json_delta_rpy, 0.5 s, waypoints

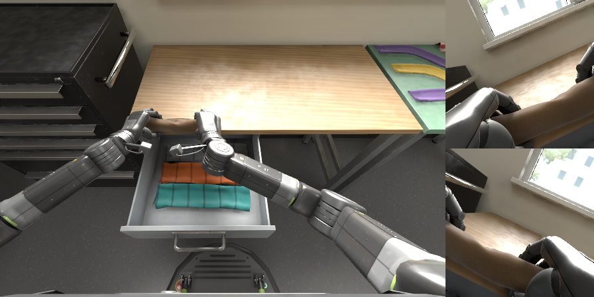R 544 86 789, 50 30 -82, 85 0 52, 29, tips 15 28 123, 21 71 125, 4 72 125, -13 69 122, -28 70 109. L 545 224 790, 47 -31 -83, -87 0 -50, 35, tips 16 -23 124, 21 -73 126, 4 -73 126, -12 -72 122, -28 -73 109. Base. Head 0 52. Camera 107 2 1322, 55 0 -84, 0 -100 0

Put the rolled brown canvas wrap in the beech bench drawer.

{"right": {"position": {"x": -4.0, "y": 0.7, "z": -0.3}, "rotation": {"roll": 0.4, "pitch": -5.6, "yaw": 0.0}, "grip": 0.10, "thumb": {"thumb_x": 0.0, "thumb_y": 4.9, "thumb_z": -0.8}, "index": {"index_x": 0.0, "index_y": -4.0, "index_z": -1.0}, "middle": {"middle_x": 0.0, "middle_y": -2.9, "middle_z": 0.1}, "ring": {"ring_x": 0.0, "ring_y": -3.8, "ring_z": -0.6}, "little": {"little_x": 0.2, "little_y": -2.2, "little_z": 0.0}}, "left": {"position": {"x": -5.0, "y": -0.5, "z": -0.6}, "rotation": {"roll": -0.1, "pitch": -6.9, "yaw": -0.1}, "grip": 0.28, "thumb": {"thumb_x": -0.2, "thumb_y": -5.9, "thumb_z": -0.2}, "index": {"index_x": 0.0, "index_y": 5.7, "index_z": -0.3}, "middle": {"middle_x": 0.0, "middle_y": 3.5, "middle_z": -0.3}, "ring": {"ring_x": 0.0, "ring_y": 6.8, "ring_z": 0.1}, "little": {"little_x": -0.1, "little_y": 6.7, "little_z": 0.0}}, "base": {"forward": 0.0, "left": 0.1, "turn_left": 0.0}, "head": {"pan": -0.1, "tilt": 0.0}}
